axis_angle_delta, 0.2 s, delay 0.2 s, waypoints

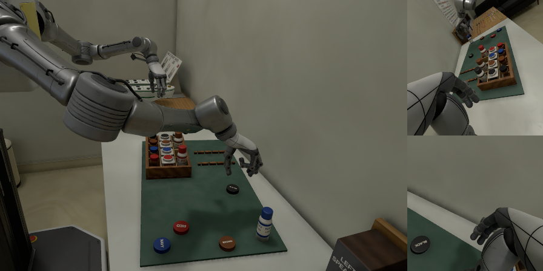R 705 -391 163, 0 1 -100, 97 -23 0, 52, tips 13 17 134, 25 85 136, 6 85 135, -11 43 71. L 573 309 212, 0 0 -100, -34 94 0, 60, tips 12 -13 134, 26 -89 136, 7 -89 135, -11 -44 71. Base. Camera 310 -1050 636, 33 84 -43, 94 -34 7

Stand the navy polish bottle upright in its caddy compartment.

right position: 2.6 -13.7 -1.0; rotation: -0.10 0.02 -0.99 5.4; gripper: 5.1; thumb: 0.1 0.1 0.0; index: 0.0 0.0 0.0; middle: 0.0 -0.1 0.1; ring: 0.0 0.0 -0.1
left position: 0.0 0.1 0.0; rotation: 0.16 0.18 0.97 0.6; gripper: 6.0; thumb: 0.0 0.0 0.0; index: 0.0 0.0 0.0; middle: 0.0 0.0 0.0; ring: 0.0 0.0 0.0
base: 0.0 0.1 0.0
